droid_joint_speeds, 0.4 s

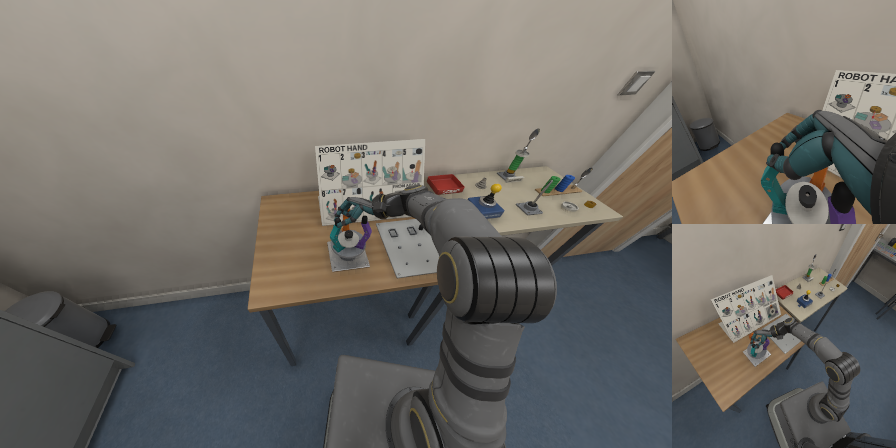R joints -17 19 -12 102 -105 -63 125, 467 232 187, -37 63 -68, 81 58 9, 3, tips 16 29 104, 13 50 105, 6 37 53. Torso joints 475. Base. Head 9 46. Camera 19 171 640, 69 11 -72, 15 -99 0

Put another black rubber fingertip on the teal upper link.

[0.02, 0.04, 0.01, 0.01, 0.04, -0.02, -0.08, 1.00, 0.000, 0.000, 0.000, 0.000, 0.000, 0.000, 0.000, 0.000, 0.000, 0.000, 0.000, 0.000, 0.000, 0.00, 0.00]
